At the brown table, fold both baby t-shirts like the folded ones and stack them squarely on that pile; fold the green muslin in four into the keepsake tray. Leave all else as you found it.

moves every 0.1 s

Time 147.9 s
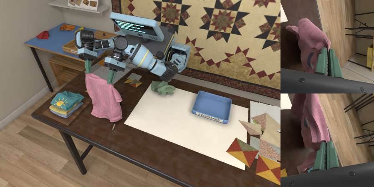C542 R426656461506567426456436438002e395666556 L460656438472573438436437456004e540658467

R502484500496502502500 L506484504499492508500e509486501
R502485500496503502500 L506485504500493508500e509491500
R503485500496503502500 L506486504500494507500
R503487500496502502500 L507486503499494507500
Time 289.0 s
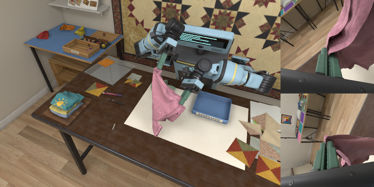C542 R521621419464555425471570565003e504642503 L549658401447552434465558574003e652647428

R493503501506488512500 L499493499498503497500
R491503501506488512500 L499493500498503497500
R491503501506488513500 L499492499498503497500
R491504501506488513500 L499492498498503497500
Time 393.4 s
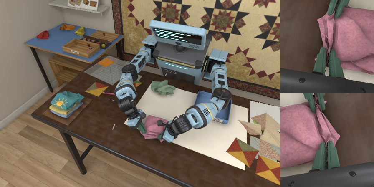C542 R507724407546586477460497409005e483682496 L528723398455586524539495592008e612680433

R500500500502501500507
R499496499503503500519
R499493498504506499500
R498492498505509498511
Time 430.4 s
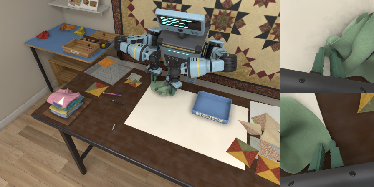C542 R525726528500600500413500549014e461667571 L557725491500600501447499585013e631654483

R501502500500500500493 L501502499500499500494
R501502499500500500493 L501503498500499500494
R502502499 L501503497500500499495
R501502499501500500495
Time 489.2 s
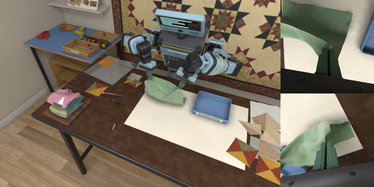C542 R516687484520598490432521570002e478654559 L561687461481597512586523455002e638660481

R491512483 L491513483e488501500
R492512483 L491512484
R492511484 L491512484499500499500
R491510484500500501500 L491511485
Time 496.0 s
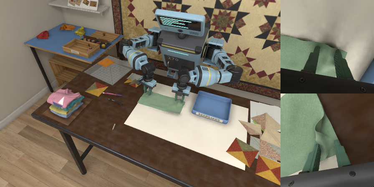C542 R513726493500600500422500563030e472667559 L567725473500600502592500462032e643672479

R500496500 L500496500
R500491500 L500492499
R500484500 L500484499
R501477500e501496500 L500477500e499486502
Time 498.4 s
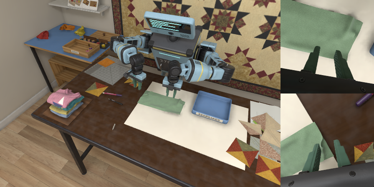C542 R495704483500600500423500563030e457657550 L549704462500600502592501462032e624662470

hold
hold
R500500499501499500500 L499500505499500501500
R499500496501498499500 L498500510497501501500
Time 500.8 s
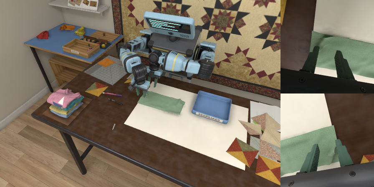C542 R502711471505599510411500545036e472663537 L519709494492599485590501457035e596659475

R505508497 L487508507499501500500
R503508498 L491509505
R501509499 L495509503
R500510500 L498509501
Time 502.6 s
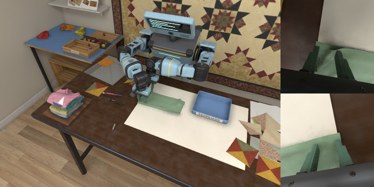C542 R503723471505599509410500544036e471669537 L515722495492598484590500456035e590665476

R499507499 L499506497
R500506500 L500506498
R500505500 L500506500
R500503500
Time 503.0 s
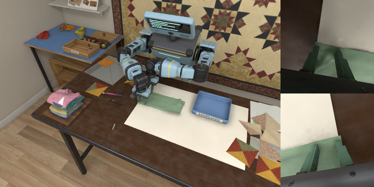C542 R503726470505599509410500544036e471671536 L514725494492598484590500456035e590667476

hold
L500502500501500500500
hold
R500503500500500500497 L500502500500500500497
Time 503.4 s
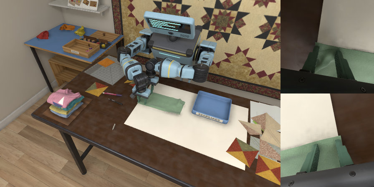C542 R503726470504599509410500544036e471671536 L515725495492598484590501456035e590667476

hold
hold
hold
R499503500501500500496
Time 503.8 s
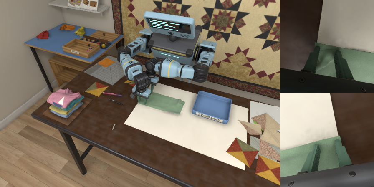C542 R503726470504600509410500544029e471671536 L515725495492598484590500456032e590667476

hold
hold
R500503500500500500497 L500502500501500500494
hold
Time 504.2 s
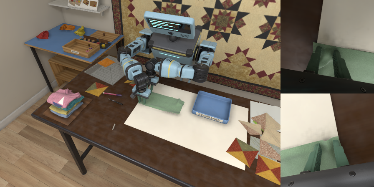C542 R503726470504600509410500544027e471671536 L515725495492598484590500456026e590667476

hold
R499503500500500499496 L500502500500500500497
hold
hold
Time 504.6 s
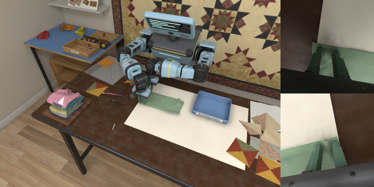C542 R503726470505599509410500544023e470671536 L515725495492598484590500456023e590667476

R500503500501500500497 L500502500500500500496
hold
hold
R500503500500499500497 L500502500500500500497
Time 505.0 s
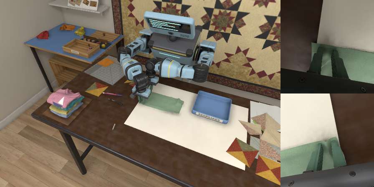C542 R503726470504599510410500544017e471671536 L515725495492598484590500456017e590667476

R500503500500499500497
R500503500500500500497
hold
hold
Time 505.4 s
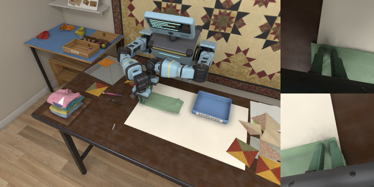C542 R503726470504599509410500544014e471671536 L515725495492598484590500456017e590667476

R500503500500500500497 L500502499501500500496
hold
hold
R499503500501500499494 L500502500500500500494
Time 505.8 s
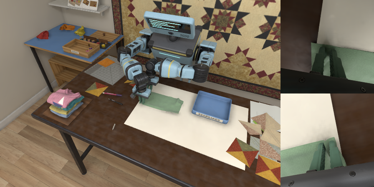C542 R503726471504600509410500544005e471671536 L515725494492598485590501456007e591667476

R499503500501500499494 L500502500500500500494
R500503500500500500500 L500502500500500500495
hold
hold
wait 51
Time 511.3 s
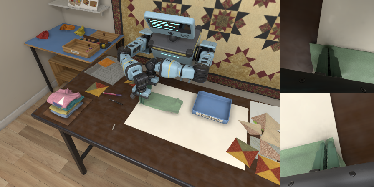C542 R503726471504599509410500544004e471671536 L515725494492598484590501456002e591667476

L498500501500500500511
L496499502500500499524
L494498502
L493497503499500499519
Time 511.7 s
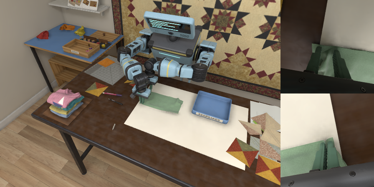C542 R503726471504599509410500544004e471671536 L513724495493598484590499456033e589667477

L494498503
L495500503499500499500
L496502501
L498504500
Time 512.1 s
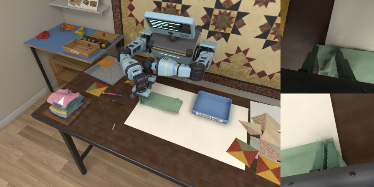C542 R503726471504599509410500544004e471671536 L511724496494598483590498456038e585666478

L500505500
L500505500
hold
hold
L501504499501500500496
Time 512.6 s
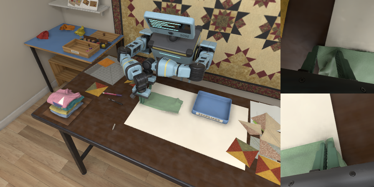C542 R503726471504599509410500544004e471671536 L511725496494598483590498456037e585667478

L502504499501500500491
L502504499
L502504499500500500497
L502504499
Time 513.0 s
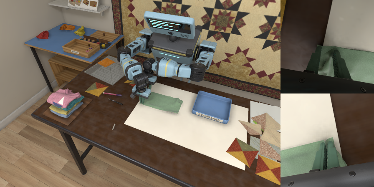C542 R503726471504599509410500544004e471671536 L512725496494598483590498456026e586667478

L502504499
hold
hold
L501504499
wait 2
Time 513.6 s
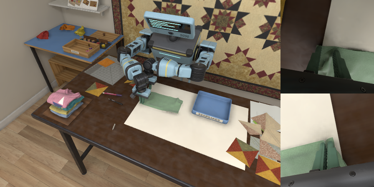C542 R503726471504599509410500544004e471671536 L512725496494598483590498456026e587667478

L501503499500500498500
L501503499499500497507
L501503499499499497500
L502503498499499497509
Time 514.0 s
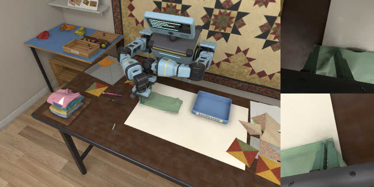C542 R503726471504599509410500544004e471671536 L512725496498598482590494457039e585666478

L503503497499500498500
L504503497
hold
hold
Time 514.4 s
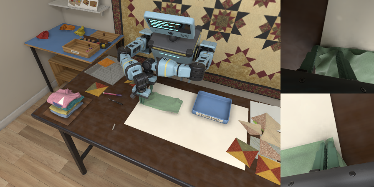C542 R503726471504599509410500544004e471671536 L513725495498598481590494457041e585666478

hold
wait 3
L502503498500500499495
L502503498500500500490
L503503498
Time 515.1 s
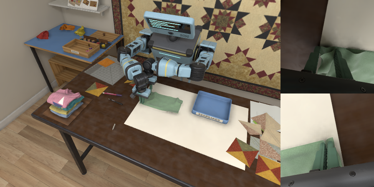C542 R503726471504599509410500544004e471671536 L513725495497598482590495457031e586666478

L503504498500500499497
L501504498500500499500
L501504499500500500495
hold
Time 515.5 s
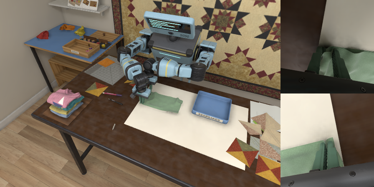C542 R503726471504599509410500544004e471671536 L514725495496598482590495457024e587666478

L502503498500500499496
hold
L501503499500500500496
L501503499
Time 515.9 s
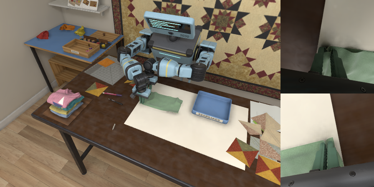C542 R503726471504599509410500544004e471671536 L514725495496598482590495457016e587666477

L501503499500500500497
hold
L501503499500500500493
L501503499500500500493
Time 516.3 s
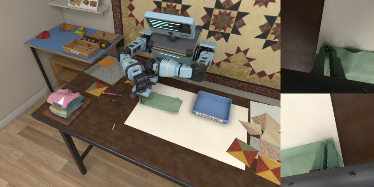C542 R503726471504599509410500544004e471671536 L514725495496598482590496457012e588666477

L501503499500500500494
L501503499500500500494
L501503499500500499494
hold
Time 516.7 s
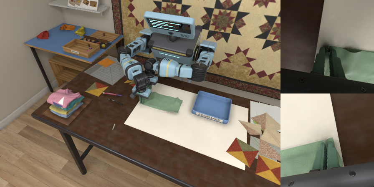C542 R503726471504599509410500544004e471671536 L514725495496598482590496457011e588666477

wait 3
L501502499500500500500
L501501499501500501500
hold
L500500499
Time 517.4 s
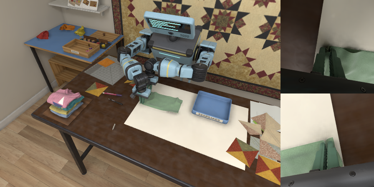C542 R503726471504599509410500544004e471671536 L515725495495598483590497457011e589666477

L500500499500501501500
hold
L500500500500500500500
hold
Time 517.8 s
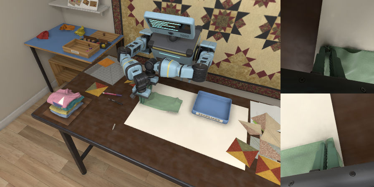C542 R503726471504599509410500544004e471671536 L515724494494598483590497456011e589666476

hold
hold
L499502500500500499510
L499503500499500498508
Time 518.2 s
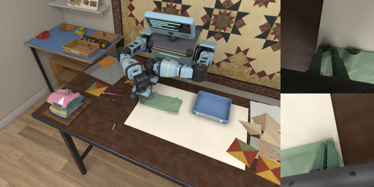C542 R503726471504599509410500544004e471671536 L514725495495598482590496456021e588666477

L498503500
L498503501
hold
hold
hold
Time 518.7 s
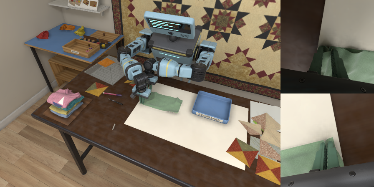C542 R503726471504599509410500544004e471671536 L514725495496598482590496456019e587666477

L501503499501500500491
L502503498501500501491
L502503498500500500494
L501503499500500500494
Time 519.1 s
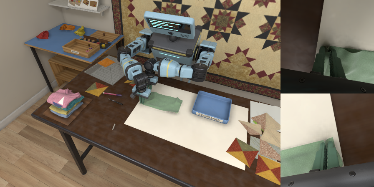C542 R503726471504599509410500544004e471671536 L514725495495598482590497456011e588666477

L501503500500500500494
L501503499500500499494
L500503499500500499495
hold
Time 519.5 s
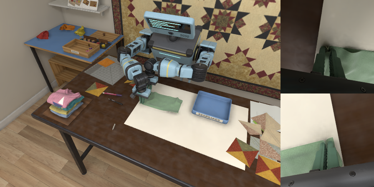C542 R503726471504599509410500544004e471671536 L514725495495598483590496456011e588666477

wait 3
R500498499 L500498499
R500494500 L500493499
R500490500 L500489499
R500488500 L501488500
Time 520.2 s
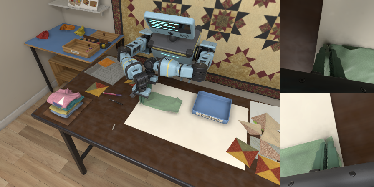C542 R503723470504599509410500544004e471669536 L514722494496598483590496456011e589665477

R500492500 L500492501
L500497500
hold
hold
